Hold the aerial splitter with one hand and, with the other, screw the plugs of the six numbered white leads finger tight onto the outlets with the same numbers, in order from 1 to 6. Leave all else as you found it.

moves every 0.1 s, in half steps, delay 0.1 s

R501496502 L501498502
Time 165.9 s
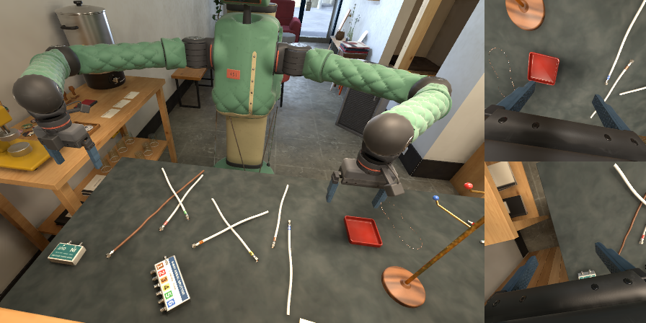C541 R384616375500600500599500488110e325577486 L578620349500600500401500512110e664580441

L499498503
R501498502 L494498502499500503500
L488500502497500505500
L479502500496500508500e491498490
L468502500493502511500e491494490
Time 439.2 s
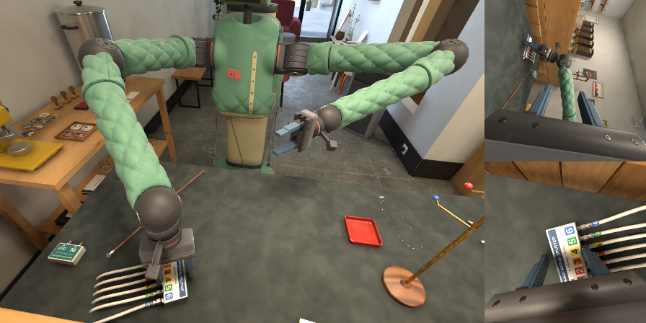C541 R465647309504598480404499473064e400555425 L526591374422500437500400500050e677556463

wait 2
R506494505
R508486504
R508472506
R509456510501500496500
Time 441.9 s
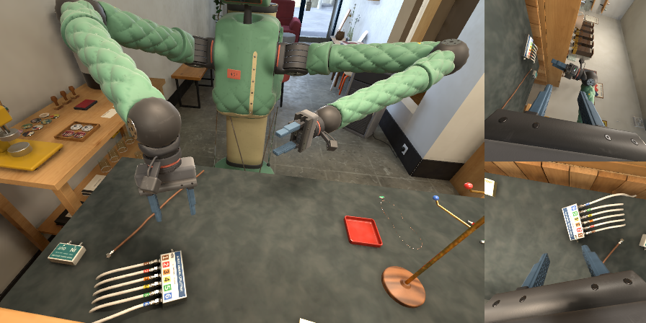C541 R467609327506598481404501473063e389530438 L526591374422500437500400500050e677556463

R493552471498498507500
R490562463496498508500
R489570459496498508500e544550461
R489570457496498508500
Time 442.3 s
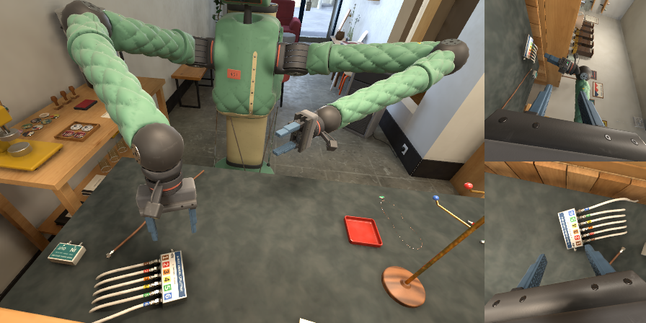C541 R466620320502598480404496471074e393535434 L526591374422500437500400500050e677556463

R489568459497498509500
R492564463497498509500
R492554467496498508500
R493540477497498505500
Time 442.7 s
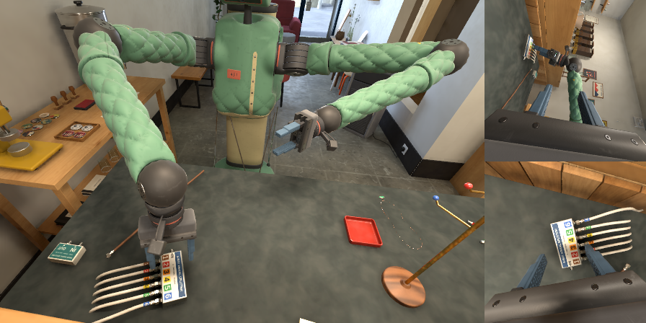C541 R464635311496598478405489470074e400544428 L526591374422500437500400500050e677556463

R494520487
hold
hold
hold
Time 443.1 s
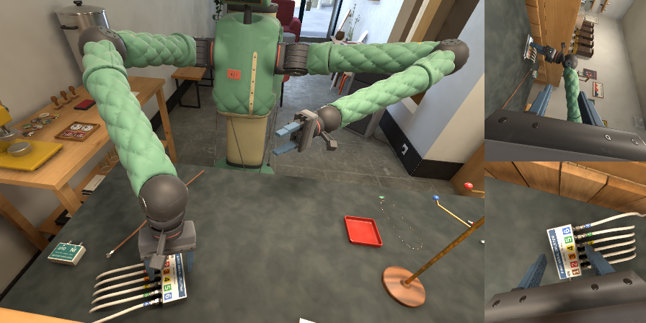C541 R464639309494597478406488469074e403548426 L526591374422500437500400500050e677556463

hold
hold
R499510503
R497522505499498503500
R497528505499498504500
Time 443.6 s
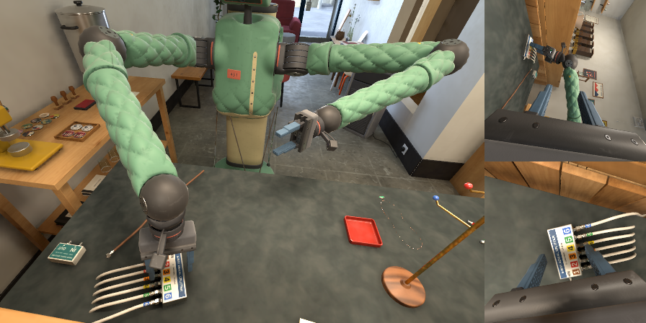C541 R464639309494597478406487469074e403548426 L526591374422500437500400500050e677556463

R499526504
R499522503
R497516503
hold
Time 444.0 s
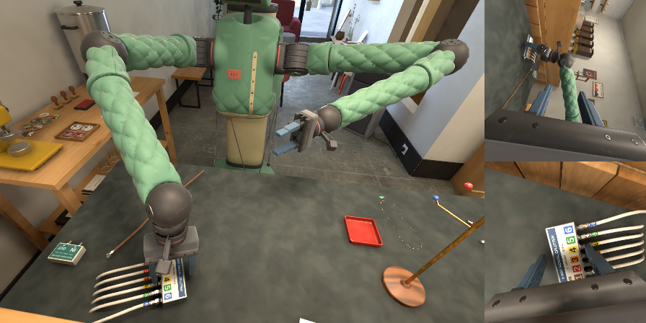C541 R464645309493597477406486469074e404551425 L526591374422500437500400500050e677556463

R499500503
hold
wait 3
R499496503500500500460
R499496503500500500460
